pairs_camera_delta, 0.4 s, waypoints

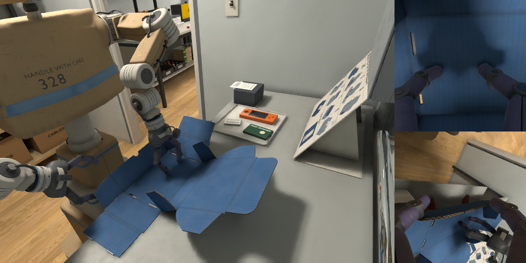R -305 139 681, 41 18 89, -7 -97 22, 81, tips 0 -49 147, 0 48 147. L -83 110 774, 30 86 41, -52 50 -69, 48, tips 0 33 146, 0 -32 146. Base. Camera 525, -8 -83 -54

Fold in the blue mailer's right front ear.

R: position x=+73 y=-13 z=-18 rotation rx=-0.8 ry=+0.7 rz=-1.3 grip=+1 thumb thumb_x=+0 thumb_y=-1 thumb_z=+0 index index_x=+0 index_y=+1 index_z=+0 | L: position x=+0 y=+6 z=+5 rotation rx=+0.2 ry=+0.1 rz=+0.2 grip=+8 thumb thumb_x=+0 thumb_y=+5 thumb_z=+1 index index_x=+0 index_y=-3 index_z=+1 | base forward=+0 left=+0 turn_left=+0.0
